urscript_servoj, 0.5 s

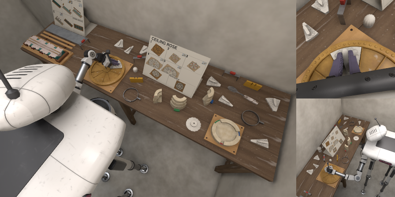R joints -98 65 77 96 86 74 44, 692 325 58, 54 -39 -74, -59 -81 -1, 15. Torso joints 652. Base. Camera 171 -348 965, 36 29 -89, 50 -86 -7
servoj([-1.7132, 1.1270, 1.3353, 1.6830, 1.5024, 1.2909, 0.7760])
rq_move(221)
set_torso([0.652])
set_base([0.000, 0.000, 0.0000])

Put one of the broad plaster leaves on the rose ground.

servoj([-1.7125, 1.1262, 1.3360, 1.6808, 1.5022, 1.2915, 0.7766])
rq_move(181)
set_base([0.000, 0.000, -0.0001])
